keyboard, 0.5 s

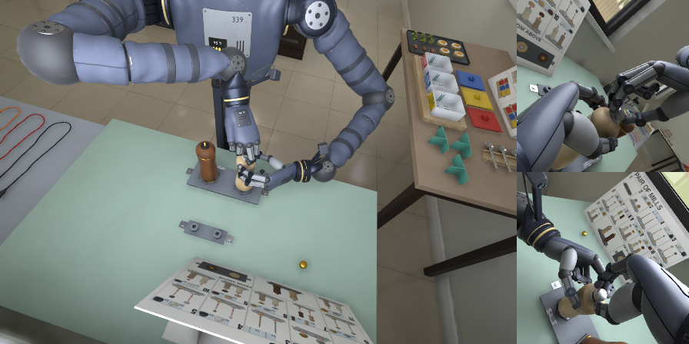R 17 526 409, 0 100 0, 33 0 -95, 19, tips 10 29 124, 24 61 125, 10 65 126, -10 43 56, -22 42 51. L 19 561 406, -87 -1 48, 48 0 87, 46, tips 15 -15 124, 23 -76 126, 6 -77 125, -10 -43 56, -22 -42 51. Base. Camera 711, 7 83 55, 100 -9 0

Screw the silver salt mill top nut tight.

R> q46 z10 thumb 3 -1 0 index 0 4 0 middle -2 1 -1 ring 0 -2 5 little 0 -1 4 L> x15
